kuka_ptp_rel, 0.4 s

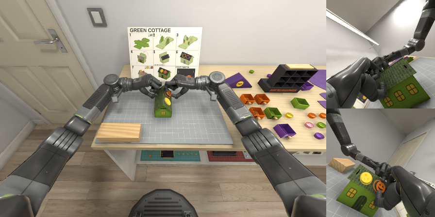R joints 55 21 -35 65 119 -72 -75, 552 -23 89, -1 72 -69, 0 69 72, 16, tips 17 25 107, 17 67 108, 7 45 64, -10 42 58, -22 41 52. L joints 56 22 -42 64 130 -68 -81, 552 11 95, 0 -79 -62, 1 62 -79, 0, tips 17 -25 106, 19 -35 72, 6 -43 74, -10 -40 66, -22 -39 59. Torso joints 257. Base. Head 0 45. Camera 110 0 493, 65 0 -76, 0 -100 0

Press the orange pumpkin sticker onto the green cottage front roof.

R: PTP_REL {A1 -0.44, A2 1.05, A3 -1.24, A4 2.22, A5 0.91, A6 1.53, A7 0.63}
R: GRIP(0.8)
L: GRIP(0.2)
